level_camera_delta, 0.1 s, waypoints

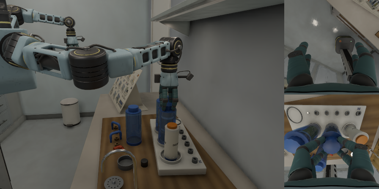R 98 263 659, 0 100 0, 5 0 -100, 28, tips 19 -23 131, 19 22 131, -19 20 130, -19 -18 130. L -468 145 1261, 0 100 0, 67 0 -74, 112, tips 19 66 131, 19 -66 131, -19 -66 131, -19 66 131. Base. Camera 470, 0 32 95, 100 0 0

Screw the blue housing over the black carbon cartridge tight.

R502500499500501500513t500493500i500507500m500509500r500488500 L501500500500500500500 B500500500
